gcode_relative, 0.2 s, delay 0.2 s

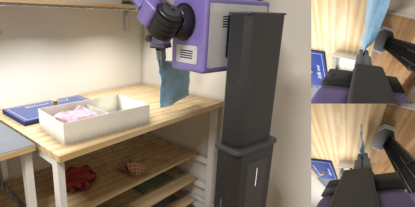R 433 -193 257, -3 17 -98, -87 -49 -6, 6. L 403 1 256, 2 -14 -99, -99 -16 0, 5. Base. Camera -740 873 455, 78 -57 -27, -59 -81 1

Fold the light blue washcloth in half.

T1 G91 G1 X0.0 Y0.0 Z0.0 A0.0 B0.0 C0.0 S4.9
T2 G91 G1 X0.0 Y0.0 Z0.0 A0.0 B0.0 C0.0 S0.0
